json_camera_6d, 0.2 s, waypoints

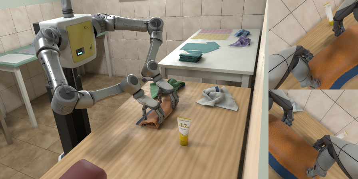R 102 157 1215, 9 90 42, 90 10 -42, 70, tips 12 9 134, 25 96 135, 6 94 135, -12 95 131. L 194 85 1352, 9 91 41, -79 -19 58, 74, tips 11 -7 134, 25 -99 136, 7 -95 135, -11 -98 132. Base. Camera 686, -9 -91 -42
{"right": {"position": [0.102, 0.157, 1.215], "rotation": [0.417, -0.414, 0.809, 0.904, 0.101, -0.415], "gripper": 0.070, "thumb": [0.012, 0.009, 0.134], "index": [0.025, 0.096, 0.135], "middle": [0.006, 0.094, 0.135], "ring": [-0.012, 0.095, 0.131]}, "left": {"position": [0.194, 0.085, 1.352], "rotation": [-0.601, 0.377, -0.705, -0.795, -0.188, 0.577], "gripper": 0.074, "thumb": [0.011, -0.007, 0.134], "index": [0.025, -0.099, 0.136], "middle": [0.007, -0.095, 0.135], "ring": [-0.011, -0.098, 0.132]}, "base": [0.000, 0.000, 0.000]}

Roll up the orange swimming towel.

{"right": {"position": [0.102, 0.157, 1.214], "rotation": [0.417, -0.414, 0.809, 0.904, 0.100, -0.415], "gripper": 0.060, "thumb": [0.013, 0.014, 0.134], "index": [0.025, 0.089, 0.135], "middle": [0.006, 0.089, 0.135], "ring": [-0.012, 0.090, 0.131]}, "left": {"position": [0.194, 0.085, 1.352], "rotation": [-0.601, 0.377, -0.705, -0.795, -0.188, 0.577], "gripper": 0.066, "thumb": [0.012, -0.012, 0.134], "index": [0.025, -0.095, 0.136], "middle": [0.007, -0.090, 0.135], "ring": [-0.011, -0.094, 0.132]}, "base": [0.000, 0.000, 0.000]}
